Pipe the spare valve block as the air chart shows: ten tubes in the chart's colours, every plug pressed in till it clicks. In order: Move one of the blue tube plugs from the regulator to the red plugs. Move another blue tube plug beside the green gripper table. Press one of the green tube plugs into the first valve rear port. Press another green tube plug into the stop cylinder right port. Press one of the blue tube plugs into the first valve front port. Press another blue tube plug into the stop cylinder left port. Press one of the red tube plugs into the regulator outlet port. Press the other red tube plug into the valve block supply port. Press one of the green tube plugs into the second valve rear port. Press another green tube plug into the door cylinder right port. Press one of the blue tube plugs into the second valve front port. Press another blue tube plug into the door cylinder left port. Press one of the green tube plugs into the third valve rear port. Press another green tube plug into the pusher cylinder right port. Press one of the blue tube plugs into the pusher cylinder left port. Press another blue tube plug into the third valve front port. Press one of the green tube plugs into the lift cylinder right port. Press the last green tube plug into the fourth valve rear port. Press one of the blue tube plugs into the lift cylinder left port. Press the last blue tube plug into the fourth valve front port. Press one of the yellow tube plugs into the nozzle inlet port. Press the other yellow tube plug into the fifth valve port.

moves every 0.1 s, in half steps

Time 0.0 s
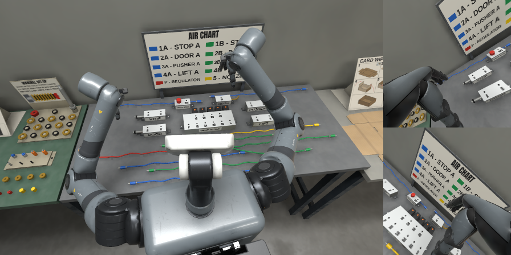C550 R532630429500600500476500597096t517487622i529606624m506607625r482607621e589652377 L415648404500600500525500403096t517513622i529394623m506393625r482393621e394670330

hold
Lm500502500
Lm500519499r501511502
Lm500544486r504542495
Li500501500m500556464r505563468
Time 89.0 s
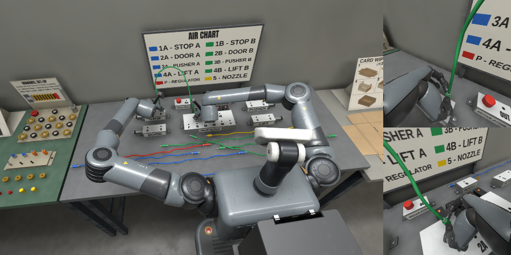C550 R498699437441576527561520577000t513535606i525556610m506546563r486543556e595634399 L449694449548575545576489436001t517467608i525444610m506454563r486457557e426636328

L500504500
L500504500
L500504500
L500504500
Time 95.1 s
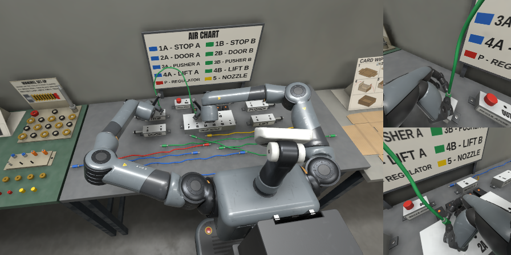C550 R498699437441576527561520577000t513535606i525556610m506546563r486543556e595634399 L448695448548575546577489437001t517467608i525444609m506454563r486457557e426636326

L500504500
L500504500
L500504500
hold
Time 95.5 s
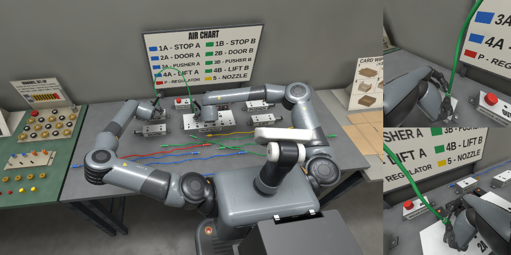C550 R499699437441576527561520577000t513535606i525556610m506546563r486543556e595634399 L448696448548575546577489437001t517467608i525444609m506454563r486457557e426636326

L500500500t503486493i499513491
Lt503484493i499515490
hold
hold
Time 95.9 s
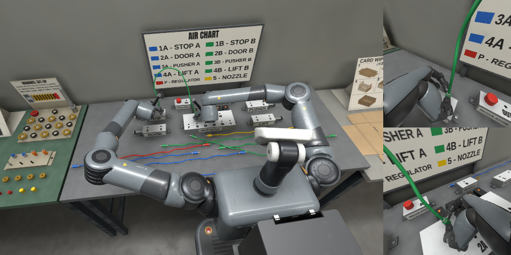C550 R498699437441576527561520577000t513535606i525556610m506546563r486543556e595634399 L448696448548575546577489437001t517467608i525444609m506454563r486457557e426636326

Lt504484492
hold
Lt503486493i499514491
L500498500t503488494i499512492
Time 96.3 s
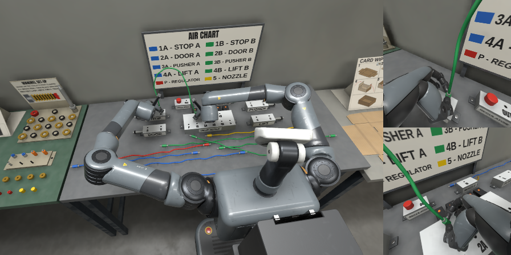C550 R498699437441576527561520577000t513535606i525556610m506546563r486543556e595634399 L448696448548575546577489437001t517467608i525444609m506454563r486457557e426636326

L500494500
L500490500
L502490500
hold
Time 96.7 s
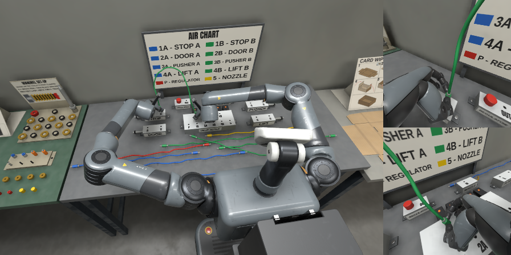C550 R498699437441576527561520577000t513535606i525556610m506546563r486543556e595634399 L448694448548575546577489437001t517467608i525444609m506454563r486457557e426636326

L500498500
hold
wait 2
L500498500500502500500
Rt504510495i499489493 L498500506
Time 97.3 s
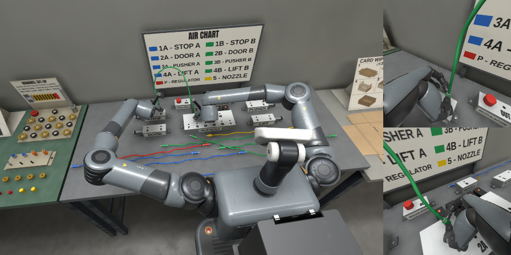C550 R498699437441576527561520577000t513535606i525556610m506546563r486543556e595634399 L448694448549575545576489436001t517467608i525444609m506454563r486457557e426636326

L495500508
L498502506500500502500
L500504502
hold
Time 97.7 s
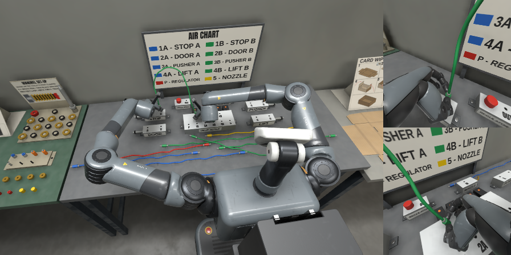C550 R498699437441576527561520577000t513535606i525556610m506546563r486543556e595634399 L448694449548575545576490436001t517467608i525444609m506454563r486457557e426636327

L500504500
L500504500
L500504500
L502504500
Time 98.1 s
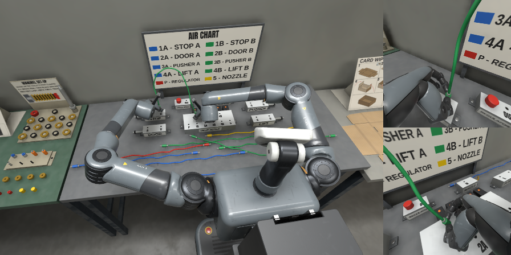C550 R498699437441576527561520577000t513535606i525556610m506546563r486543556e595634399 L448695449548575545576490436001t517467608i525444609m506454563r486457557e426636327

hold
L500504498
hold
L500500500t503486493i499514491
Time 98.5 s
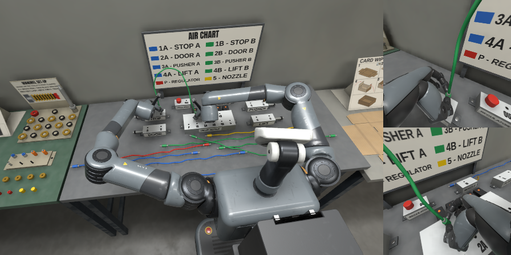C550 R499699437441576527561520577000t513535606i525556610m506546563r486543556e595634399 L448696449548575545576490436001t517467608i525444609m506454563r486457557e426637327

Lt504484492i499515490
hold
hold
hold
hold
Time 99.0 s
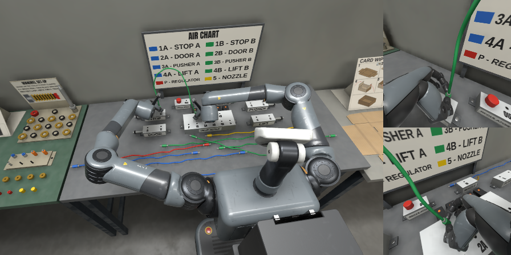C550 R498699437441576527561520577000t513535606i525556610m506546563r486543556e595634399 L448696449548575545576490436001t517467608i525444609m506454563r486457557e426637327

R498494500 L500496500t503486493i499513491
R496488502 L500492500t503488494i499512492
R494486504498500502500 L502490498
R491490507494500504500 L504492496
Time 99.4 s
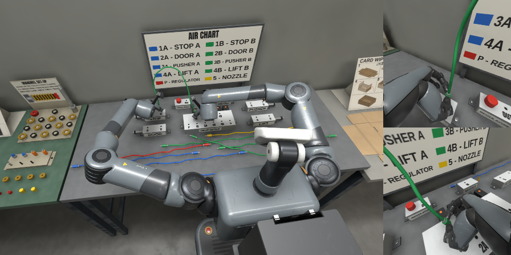C550 R497697437440575526560521577000t513535606i525556610m506546563r486543556e595634399 L448694449548575545576490436001t517467608i525444609m506454563r486457557e426636327

R491496509492500503500 L506494496
R491500509492500503500 L504498498
R494502506 L502500498500498500500
hold
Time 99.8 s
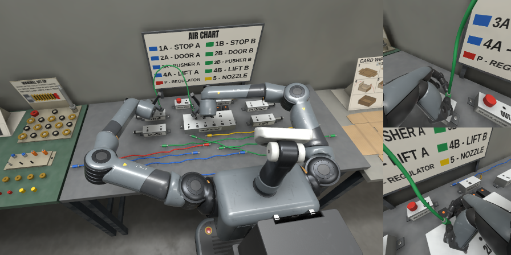C550 R496697439439576523560526576000t513535606i525556610m506546563r486543556e595635399 L449694448548575546577490437001t517467608i525444609m506454563r486457557e426636327

hold
hold
hold
hold
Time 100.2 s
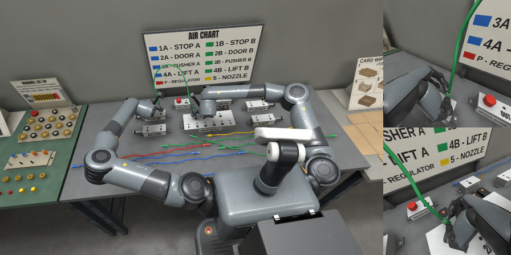C550 R496697439439575523560526576000t513535606i525556610m506546563r486543556e595635399 L449694448548575546577490437001t517467608i525444609m506454563r486457557e426636327

R500498498
hold
hold
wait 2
R500502500 L500502500
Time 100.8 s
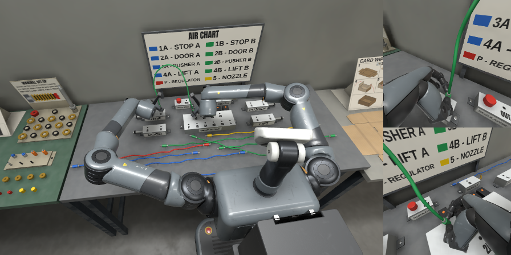C550 R496696439439575523560526576000t513535606i525556610m506546563r486543556e595635399 L449694448548575546577490437001t517467608i525444609m506454563r486457557e426636327

R500502498498498500500 L500504500502500500500
R500504498
R500504500
R500506500
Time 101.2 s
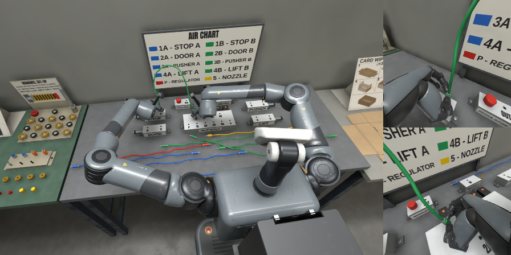C550 R496697439438576522559526576000t513535606i525556610m506546563r486543556e595636399 L449694448548575546577490437001t517467608i525444609m506454563r486457557e426636327

R502506500
R502504500
R500504500
R500504500 L502500500
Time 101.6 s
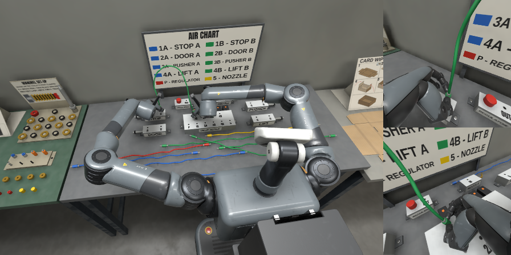C550 R496698439438576522559526576000t513535606i525556610m506546563r486543556e595636399 L449694448548575546577490437001t517467608i525444609m506454563r486457557e426636327

R502504498 L502504500
R506502496 L500506500
R510500495 L500506500
R512500495 L500504500
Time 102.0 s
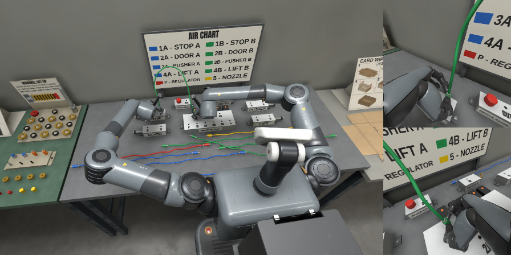C550 R497699438438576522559526576000t513535606i525556610m506546563r486543556e596636399 L448696448548575546577490437001t517467608i525444609m506454563r486457557e426636327

R512502495 L502506498
R510504497t504513494i499487492 L500508500
Rt504512495i499489493 L500510500
Rt505514493i499486491 L500508500t503485493i499513491
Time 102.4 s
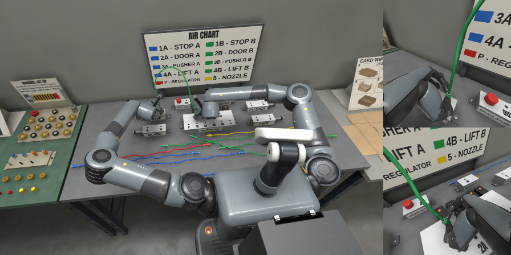C550 R498699437438575522559526576000t513535606i525556610m506546563r486543556e597636399 L449697448548575547577490437002t517467608i525444609m506454563r486457557e426637327

Rt506516492i499484490 Lt504483491i499515489
Rt506518491i499482488 Lt504481490i499517488
Rt506520489i498481486 Lt505478488i499519486
Rt507522487i498479484 Lt505476486i498521484
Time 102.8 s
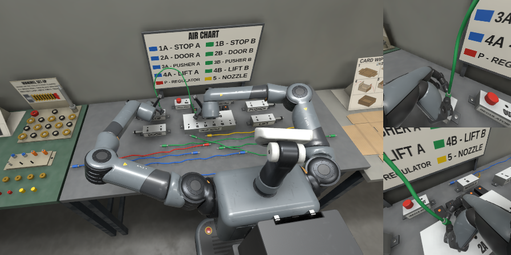C550 R498699437438576522559526576000t512536606i525555610m506546563r486543556e597636399 L449697448548575546577490437001t517467608i525444609m506454563r486457557e426637327

R500504502 Lt505475485i498522483
hold
hold
hold
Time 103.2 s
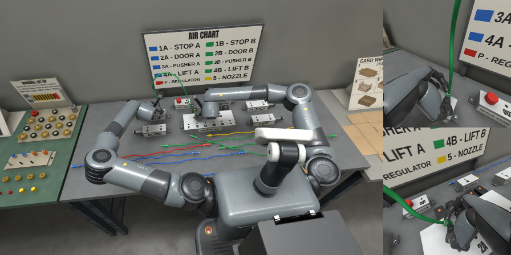C550 R498699437438576522559526576000t510537605i525554609m506546563r486543556e597636399 L449697448548575546577490437001t516467608i525444609m506454563r486457557e426637327

hold
hold
hold
hold
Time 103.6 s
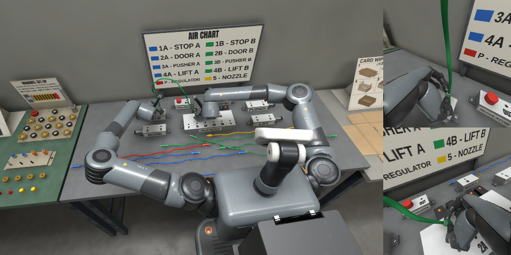C550 R498699437438576522559526576000t510537605i525554609m506546563r486543556e597636399 L449697448548575546577490437001t516467608i525444609m506454563r486457557e426637327

hold
hold
hold
hold
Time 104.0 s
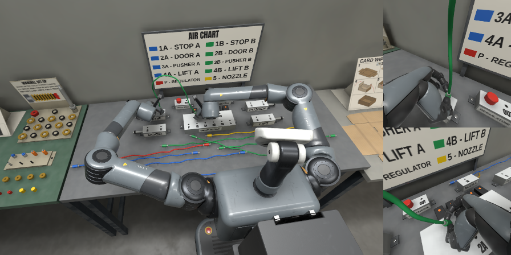C550 R498699437438576522559526576000t510537605i525554609m506546563r486543556e597636399 L449697448548575546577490437001t516467608i525444609m506454563r486457557e426637327

hold
Rt511521488
hold
R500498502 L500498502
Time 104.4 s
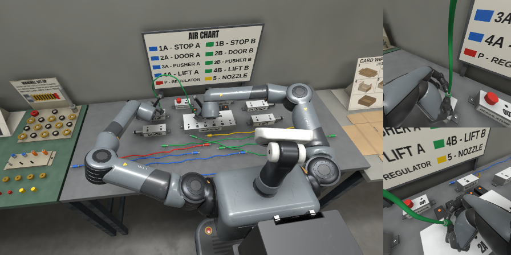C550 R498699437438576522559526576000t510537605i525554609m506546563r486543556e597636399 L449697448548575546577490437001t516467608i525444609m506454563r486457557e426637327

R500490502 L500492502
R502472502t512520489i499482486 L500478500500500502500t506477486i498521484
R506458500500500498500t511516491i499485489m500500499 L500462500500502504500t506481489i499517487r500500499
R516454499499496490500t510512494i499489492r500500499 L500458496495504510500t506478487i499519485
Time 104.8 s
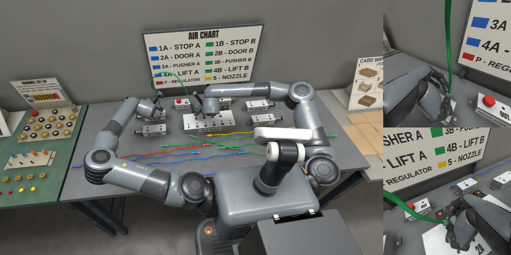C550 R499693438440577522560525576000t510537606i525555609m506546563r486543556e599634399 L449692448547576545576491436001t516467608i525444610m506454563r486457556e426636326

R528458502499492482500t510509496i499491494 L502466494493506518500t506482490i499516488
R546470507498488470500 L507476492488512527500t505486493i499512491m500500499r500499499
R562486508497484460500m500500501r500500501 L509488491483516537500t504488494i499511492
R573498511496482452500 L509498489481518545500m500501500r500500501
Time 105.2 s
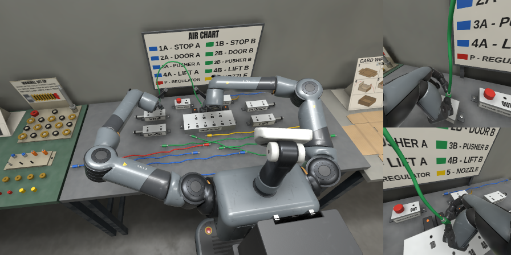C550 R511688439459590516556512582000t515535607i525557610m506546562r486543556e602629397 L449688446531589533571501430001t517467608i525444609m506454562r486456555e426634327

R579504512494480447500 L509504487480518549500t504486493i499512492
R579506512494480445500t505514493i499487492 L509506487480518549500
R578508510496480448500t505516491i499485490 L511508487478520549500t504484491i499514490m500500501e514482529
R568508507495482454500t506518490i499483488 L511506489481518543500t504481490i499516489e514482527
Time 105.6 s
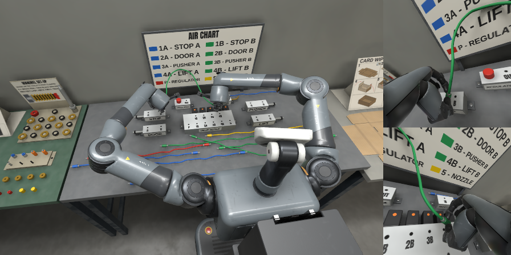C550 R527690441490599509547497588000t515535607i525557610m506546563r486543556e605625395 L450690443505598518559512420001t517467608i525444609m506455563r486457556e429631333

R558506506497484462500t506520488i498481486 L509506489485514535500t505479489i499518487e512486523
R540504505498490474500 L505504492490508525500t504483491i499515490r500500499
R524502504499494484500t506516492i499485490m500500499r500500499 L502502494493506516500t504487494i499511493m500500499
R510502501499498492500t506511495i499489494 Lt504488494
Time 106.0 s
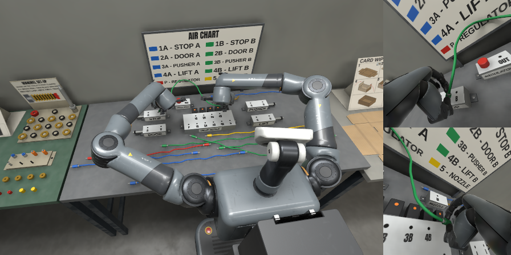C550 R537691442510599507538489592000t513536606i525556610m506546563r486543556e607623394 L451691441486599510550516415001t517467608i525444609m506455563r486457556e431629336

R502500500500500496500t506510495 L500500500500500502500
R500498500 Lr500500501
hold
hold
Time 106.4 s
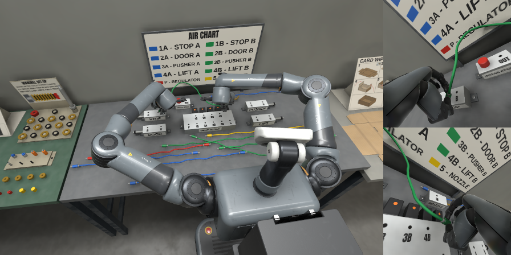C550 R538691442512599507537489592000t514535607i525556610m506546562r486543555e606623394 L451691441485598510550516415001t518467608i525444609m506455562r486457556e431629337

B495500500
Rm500500501r500500501 B485500500
L502498496 B473500502
B461499507
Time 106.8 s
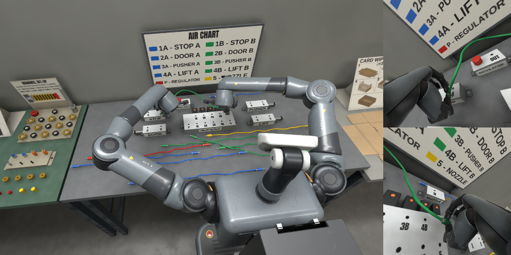C550 R541691435512599507539489591000t514535607i525556610m506546563r486543556e609623387 L454691435485598510549516414001t518467608i525444609m506455562r486457556e432629333

B452499511
B445499509
B439498507
B436498507
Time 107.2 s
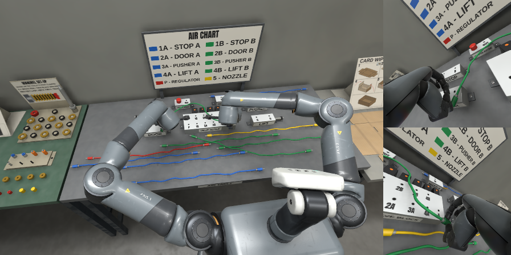C550 R542691414512599507538489592000t514535607i525556610m506546563r486543556e611623365 L455691413485598510550516415000t519461606i524450606m506455562r486457556e435629309

Lt500491496i500507496m500500501 B434498505
Lt500489495i499509495 B435498502
Lt498500502i500500503m500501512r500503510 B515500500
Lt499499502m500501512
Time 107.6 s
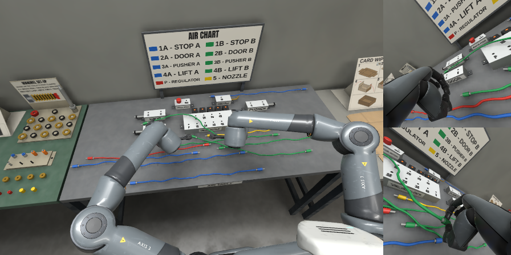C550 R544684387512599511537485592000t514535607i525556610m506546563r486543556e613623344 L457684385485598514551520416000t518461607i524450608m506457569r487459561e437629286

Lt499498502
Lt501496498i500504498m500500502r500500502
Lt502489494i499510493m500500497r500499498
Lt503484490i499515489r500500497
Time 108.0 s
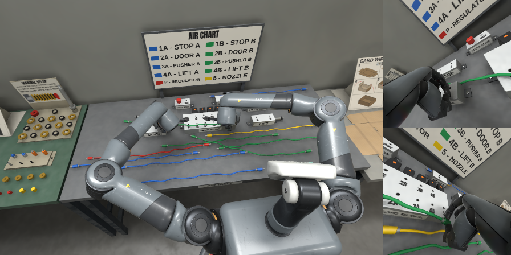C550 R542696416513599502538493592000t514535607i525556610m506546563r486543556e612623356 L455697415486599506550512414000t517459607i524450608m506456573r487459565e436629299

Lm500500497r500500497
Lt503487492i499512491m500500497r500500497
Lt503489493i499510492m500500497r500500497
L551490371t503490494i499509493m500500497r500500497
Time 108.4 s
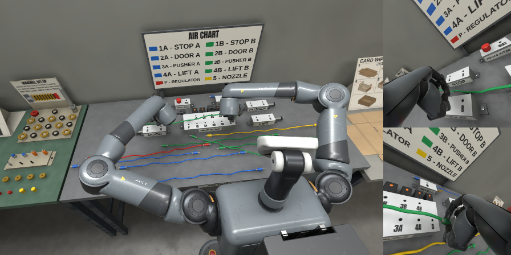C550 R545687421510599508547488587000t514535607i525556610m506546563r486543556e618615350 L449689419483598512556520420000t515458606i524451607m506456569r487459562e433628287

R502510358502480494500 L561490354502516500500t503489493i499510492m500500497r500500497 B501500500
R491542353495472490500 L559514348496518496500m500500497
R476570386487470487500 L546542387t503490493i499509492m500500497r500499498
R474572468 Lr500499498
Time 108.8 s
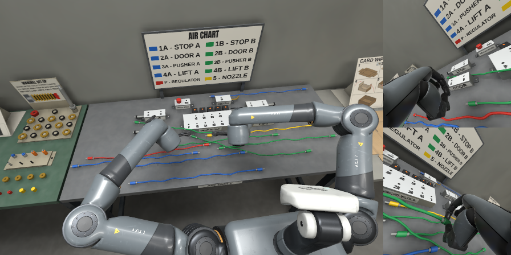C550 R547685391512598515538482591000t514535607i525556610m506546563r486543556e617617351 L456683388484597519553525419000t514457605i524452607m506456566r487459559e432630282

R482536581488498497500 L508546577t503491493i499508493m500499498
R497540620i499489493 L487546617t503492495i499507494r500499499
R504534579492504501500t504512494i499488493 L498538578t502497497i500503497m500500497r500499498
R503494514500504502500t504511494i499489493 L503498516t501502500i500499500m500500497r500499498
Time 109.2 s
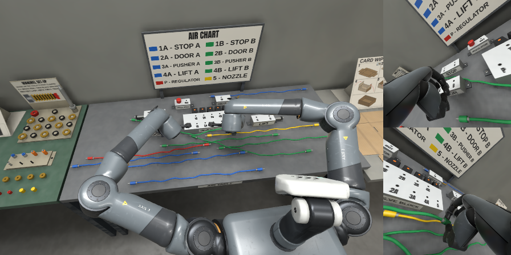C550 R545692407514599507537489592000t514535607i525556610m506546563r486543556e614622355 L457692405485598510550516415000t514457604i524451606m506456563r486458556e434629295

R502466468508502503500t504513493i499488492 L502470470t501506502i501495502m500499498r500499498
R503472456t504511495i499490494 L499474454m500499502r500500501
R502480466 L499478462i500497502m500500504r500501503
R501490486502502502500 L499488484t501495498i499505498m500501505r500501505
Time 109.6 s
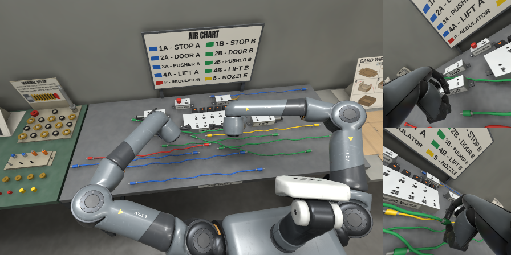C550 R545687399512599512538484591000t513536607i525556610m506546563r486543556e615619353 L457687396485598515550521416000t515462606i525447608m506455564r487458557e433629290

R501504516 L501504516t503485492i499514491m500501504
R497518544 L499522544496500502500t505478487i499519485m500500501r500500501
R499524542496502500500 L495528542t505482490i499516488m500500497r500499497
R501504512 L499506514t503490495i499509494m500500497r500499497
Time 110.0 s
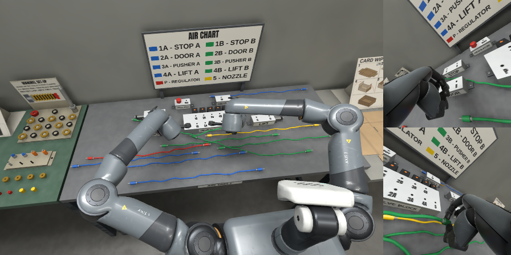C550 R545690405512599509539487591000t513536607i525556610m506546563r486543556e614622355 L456690403484598513550519416000t514452601i524455603m506456565r487458558e435629295

R503486490 L505486490t503498500i500503499m500500497
R501486490502502502500 L501488488504498500500t502507504i501494504m500500497r500499498
R500496504502502502500 L494496502t502509505i501492505m500499498r500499498
R499504512 L491504511i501493503m500500502r500501502
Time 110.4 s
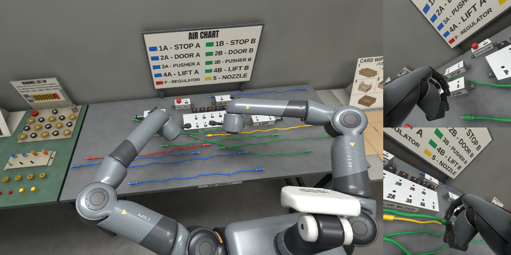C550 R545687404511599511540485591000t513536607i525556610m506546563r486543556e614621355 L456688401484598514551520416000t514458605i524449608m506455562r486456555e435629296

R499502510 L493502508500498500500t501505502m500500505r500502504
R502494502500502500500 L496494500t502495498i500505497m500501506r500502505
R502494498 L496492498502498500500t503485492i499514490m500500503
R502496502502502502500 L494496502t505479486i498520484m500500499r500500499
